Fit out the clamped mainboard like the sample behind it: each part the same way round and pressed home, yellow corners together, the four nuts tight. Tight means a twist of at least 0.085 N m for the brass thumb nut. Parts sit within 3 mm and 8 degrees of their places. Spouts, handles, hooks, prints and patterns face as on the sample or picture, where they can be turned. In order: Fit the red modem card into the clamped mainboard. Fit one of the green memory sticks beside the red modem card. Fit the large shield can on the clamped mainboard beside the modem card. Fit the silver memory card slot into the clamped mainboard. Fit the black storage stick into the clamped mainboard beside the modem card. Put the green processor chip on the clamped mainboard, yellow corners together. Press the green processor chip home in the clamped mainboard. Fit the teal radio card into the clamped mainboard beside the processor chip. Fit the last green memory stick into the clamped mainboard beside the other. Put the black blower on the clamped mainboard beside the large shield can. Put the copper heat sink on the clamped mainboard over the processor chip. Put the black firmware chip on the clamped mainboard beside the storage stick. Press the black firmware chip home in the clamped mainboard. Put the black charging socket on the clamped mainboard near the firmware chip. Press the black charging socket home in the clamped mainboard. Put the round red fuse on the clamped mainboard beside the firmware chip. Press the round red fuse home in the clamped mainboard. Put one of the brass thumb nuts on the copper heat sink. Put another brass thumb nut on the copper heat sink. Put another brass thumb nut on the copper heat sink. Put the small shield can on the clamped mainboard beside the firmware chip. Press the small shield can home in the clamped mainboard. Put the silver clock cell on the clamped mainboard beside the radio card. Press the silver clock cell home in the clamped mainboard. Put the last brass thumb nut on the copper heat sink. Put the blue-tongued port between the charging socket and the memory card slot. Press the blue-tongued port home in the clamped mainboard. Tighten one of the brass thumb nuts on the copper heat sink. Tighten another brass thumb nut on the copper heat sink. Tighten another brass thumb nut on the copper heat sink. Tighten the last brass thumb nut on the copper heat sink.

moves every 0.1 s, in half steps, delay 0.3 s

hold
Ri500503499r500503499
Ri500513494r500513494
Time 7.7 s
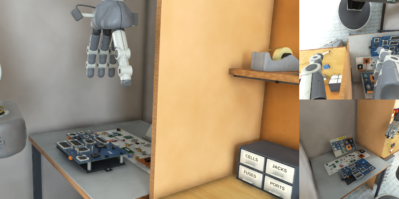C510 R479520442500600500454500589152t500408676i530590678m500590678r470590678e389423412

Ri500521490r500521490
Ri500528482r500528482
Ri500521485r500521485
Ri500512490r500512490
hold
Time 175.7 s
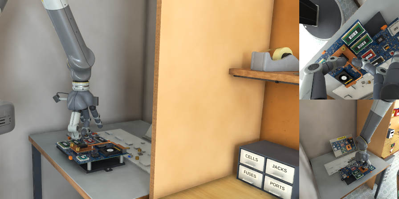C510 R443587520500600500517500599014t500481658i530625657m500517660r470624657e404433488

R610522550501506498500
R607528548501504498500
R599534545501504498500
R585536538
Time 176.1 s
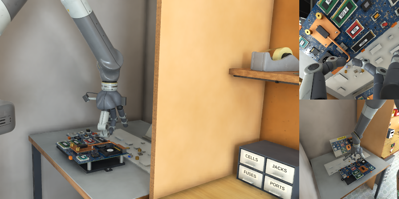C510 R468589531500600500521501598014t500481658i530625657m500517661r470625657e416443497

R561532528501502498500
R539524518
R515512510
hold
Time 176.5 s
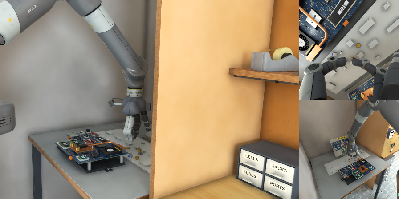C510 R491597542499600499524501597014t500481658i530625657m500517661r470625657e431460506

hold
hold
R501512498
R499522497
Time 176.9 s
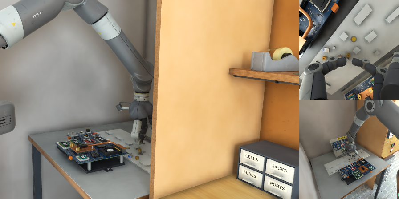C510 R494599543500600499524501597014t500481658i530625657m500517661r470625657e433462507

R499528497
R500524500
R500516500
R500510500
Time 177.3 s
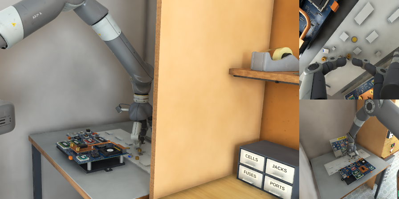C510 R494601543500600500524501597014t500481658i530625657m500517661r470625657e433463507

R500506500
hold
hold
hold
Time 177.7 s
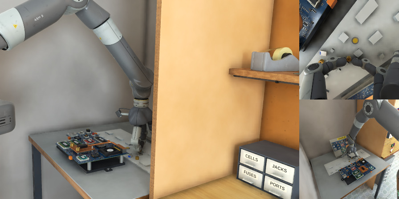C510 R494605543500600499524501597014t500481658i530625657m500517661r470625657e435466508

Rt500505500m500494500
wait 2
Rt500504500m500494500
Rt500500499i500499501m500497498r500498502
Ri500497502r500496504
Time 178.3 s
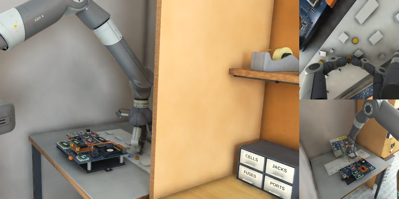C510 R494606543500600500524500597007t500483658i530625657m500514661r470625657e435466508

Ri500496503r500495504
Ri500497503
Ri500495504m500499499
Ri500495504r500496503
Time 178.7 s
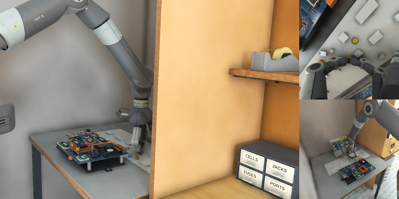C510 R494605543500600500524500597006t500483659i530624658m500513661r470624658e435466508

hold
R500490500
R498474499
R488454492
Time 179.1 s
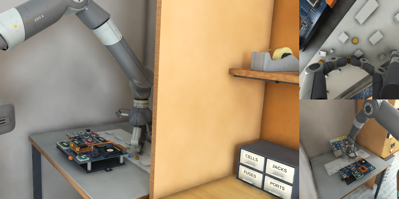C510 R494606543500600500524500597006t500483658i530618662m500513660r470619661e435466508

R473436480500498500500e464444479
R448432462500496500500e450428467
R422444444500494500500e443422456
R404462431500494500500e442426450
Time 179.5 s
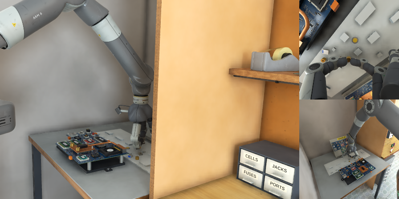C510 R494600543500600500524500597006t500483658i530617664m500513660r470616664e433462506

R398476426499494502500e443434451
R399488427499494502500t500502499i500499501
R403498430499496502500
R418500439499496502500
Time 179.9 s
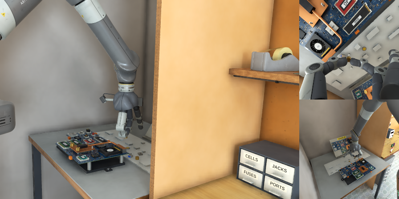C510 R478588531501600501520499598006t500483658i530617664m500513660r470616664e421445497

R438500455m500498500
R463502476
R485502490
hold
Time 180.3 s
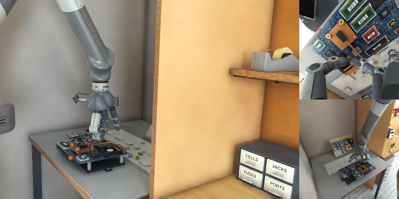C510 R456586515501600501516499599006t500483658i530616664m500513660r470616664e409434485

hold
R500500500499500502500
hold
hold
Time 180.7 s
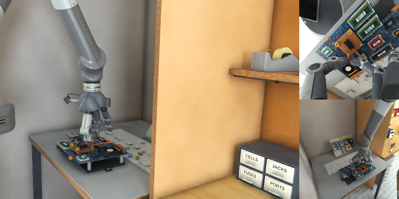C510 R453587513501600501516499599006t500483658i530616664m500513661r470616664e409433485

R500508500
R500518500500498500500
R502520501
R500518500
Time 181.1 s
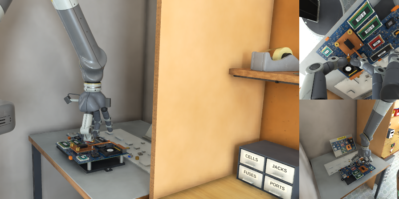C510 R453587513500600500516500599006t500483658i530616664m500513661r470616664e409434486

R500512500
R500508500
R500506500
R500508500
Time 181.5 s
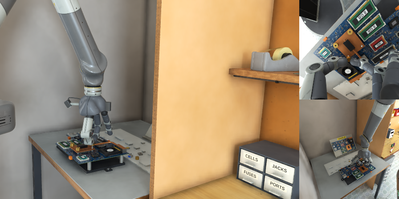C510 R453591513500600500515500599006t500483658i530616664m500513661r470616664e411435487

R500506500
R500504500m500497498
hold
hold
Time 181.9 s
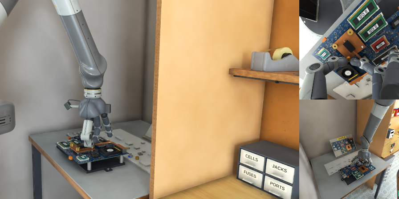C510 R453592513500600500515500599006t500484658i530616664m500512661r470616664e413436488

Rt500501500m500499500
Rt500501500m500500501
Rt500498500m500502500
Rt500497500m500503500
R500500500t500495500m500505500
Rt500494500i500503498m500508500r500503498
Rt500496500i500506495m500506500r500506496
Ri500507494r500506495
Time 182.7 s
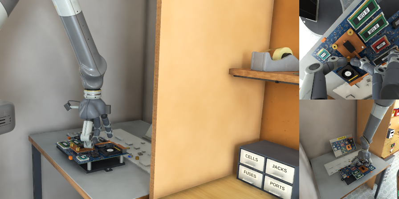C510 R453593513500600500515500599008t500482658i530616664m500513660r470616664e413437489

Rr500505496
Ri500505496r500504496
hold
R500498500i500505496
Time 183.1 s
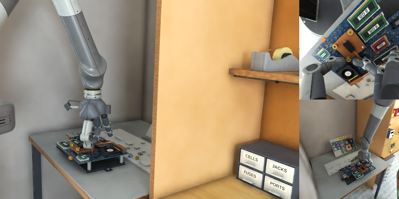C510 R453593513500600500515500599020t500477658i530619662m500520660r470620661e413436488

R502490501r500505496
R503478502500498500500r500503497
R520474510500492500500i500501499r500503497
R545476522500484500500i500502498
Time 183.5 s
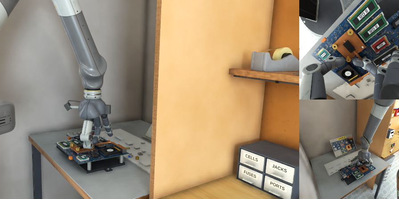C510 R453593513500600500515500599020t500477658i530623658m500521660r470621660e413436488

R573488535500474500500
R590500544502466501500
R602512549502462501500
R603524550503460499500i500503497
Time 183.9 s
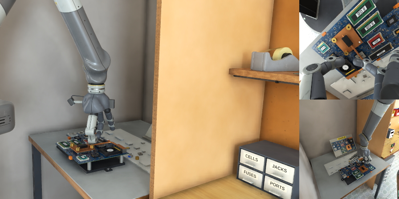C510 R457588515500600500509500600021t500477658i530623659m500521660r470624657e412435487

R594534547503460499500
R584542543503464499500
R568542535504472498500
R545538522504482498500
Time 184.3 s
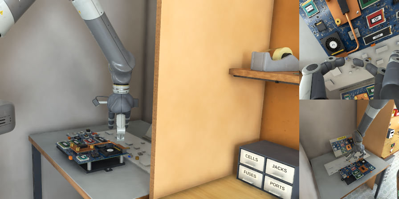C510 R481591527499600501477499597021t500477658i530623659m500521660r470625657e430448492

R523524512501490498500
R508510505501496498500
hold
hold
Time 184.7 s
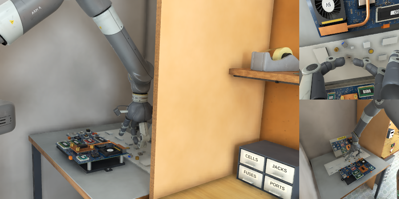C510 R494599533498600502459497591021t500477658i530622659m500521660r470625657e440458495

hold
R500512500
R500524500
R500528500
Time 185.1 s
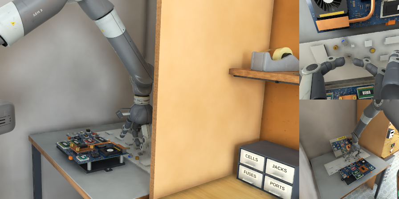C510 R495600534499600502458497591021t500477658i530622659m500521660r470625657e440458495

R499524502
R497518501e501510510
R500510500
R500504500
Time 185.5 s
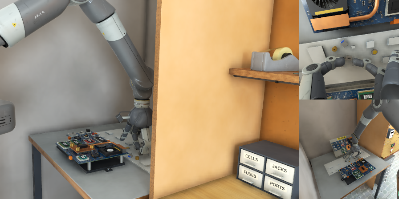C510 R495604534499600502458497591021t500477658i530622659m500521660r470625657e441461496

hold
hold
Rt500505500i500502498m500495500
hold
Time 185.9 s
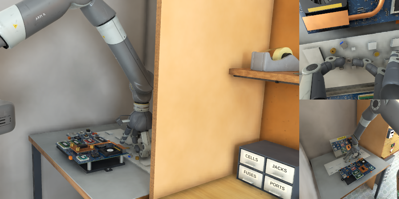C510 R495607534499600502458497591021t500477658i530622659m500521660r470625657e442463497

Rt500505500m500495500
Rt500504500i500503497m500494500
Rt500499500m500498499
Rt500499499i500502498r500497503
Ri500501499r500495504
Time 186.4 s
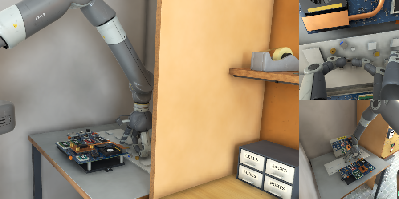C510 R495607534499600502458497591013t500481658i530621660m500517661r470625657e442462497

Rt500501499i500501499m500498499r500495505
Ri500501499
Rr500498502
Rr500499501
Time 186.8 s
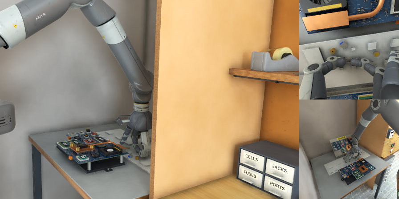C510 R495607534499600502458497591013t500480658i530620661m500516660r470623659e442462497

R500490500r500500499
R500476500r500501499
R484458502500498500500
R461444505500496500500r500499501
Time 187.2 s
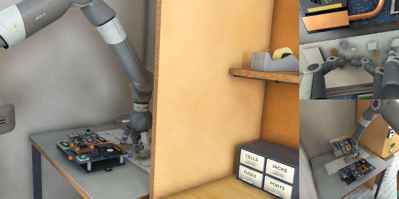C510 R495607534499600502458497591013t500480658i530618663m500516660r470619662e442463497

R430444512500492500500
R402454520500490500500
R385470523499490502500
R379482524497490501500
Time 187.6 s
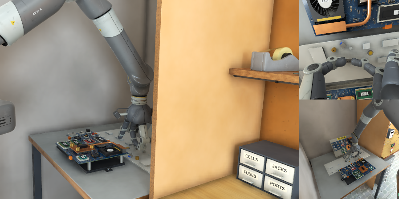C510 R491599535499600503457497590013t500480658i530618663m500516660r470620661e437456495

R378490523499490502500
R378496523500490500500
R380498523500490500500
R386500521499490502500
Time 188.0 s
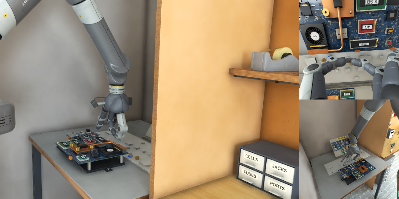C510 R467591539499600502450497587013t500480658i530618663m500516660r470618662e423445495

R404502519499492502500
R432502513499494502500
R459502509
hold
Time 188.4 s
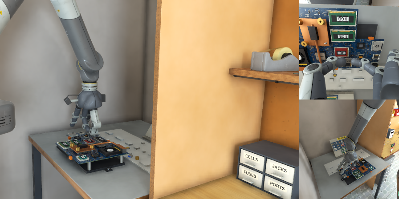C510 R438591545499600502443498582013t500480658i530618663m500516660r470618662e408439497

R497500501
hold
hold
R500508500e497504508
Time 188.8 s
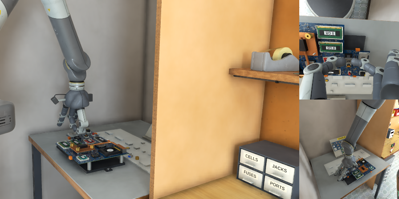C510 R430591546499600502441498581013t500480658i530618663m500516660r470618662e406439498

R498518499
R498522499
R500518500
R500512500
